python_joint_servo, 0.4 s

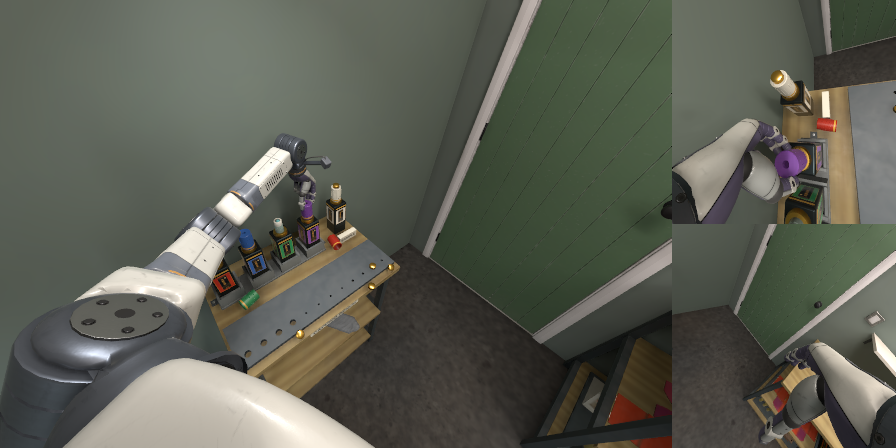R joints -1 142 -33 122 -32 7 163, 427 -456 392, 0 0 -100, 100 0 0, 96, tips 15 -12 123, 21 106 124, 4 106 125, -13 107 122, -28 104 102. L joints 48 44 -24 63 45 -88 12, 611 476 233, -36 -9 -93, -90 -24 37, 34, tips 15 -21 124, 24 -72 126, 6 -70 125, -9 -41 57, -21 -41 52. Torso joints 849. Base. Head 32 44. Camera 120 44 765, 61 38 -69, 53 -85 0
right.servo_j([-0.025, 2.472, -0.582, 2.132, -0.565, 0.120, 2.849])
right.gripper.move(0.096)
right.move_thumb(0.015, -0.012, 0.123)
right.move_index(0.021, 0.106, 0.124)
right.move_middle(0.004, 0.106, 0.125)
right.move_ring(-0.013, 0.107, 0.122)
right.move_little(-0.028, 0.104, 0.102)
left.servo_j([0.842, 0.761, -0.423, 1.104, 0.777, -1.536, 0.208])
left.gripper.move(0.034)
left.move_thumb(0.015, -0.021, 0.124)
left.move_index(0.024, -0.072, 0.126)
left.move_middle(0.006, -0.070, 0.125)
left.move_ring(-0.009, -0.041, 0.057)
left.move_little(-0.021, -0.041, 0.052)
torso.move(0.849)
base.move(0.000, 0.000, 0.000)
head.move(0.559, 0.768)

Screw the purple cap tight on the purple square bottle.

left.servo_j([0.942, 0.741, -0.495, 0.939, 1.016, -1.547, -0.748])
left.gripper.move(0.020)
left.move_thumb(0.018, -0.050, 0.116)
left.move_index(0.022, -0.056, 0.122)
left.move_middle(0.006, -0.056, 0.119)
left.move_ring(-0.010, -0.043, 0.056)
